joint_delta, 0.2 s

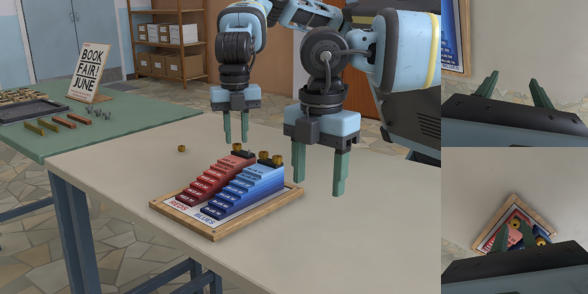R joints 135 4 -122 66 -58 73 159, 583 -36 109, 0 -1 -100, -95 30 0, 27. L joints 124 42 -98 74 97 -90 52, 600 311 136, 1 -1 -100, -33 94 -1, 66. Torso joints 425. Base. Camera 994 852 434, -36 -87 -33, -92 40 -5

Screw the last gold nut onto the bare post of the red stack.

R500521509509487507416500 L500499500500500500500500 B500500500
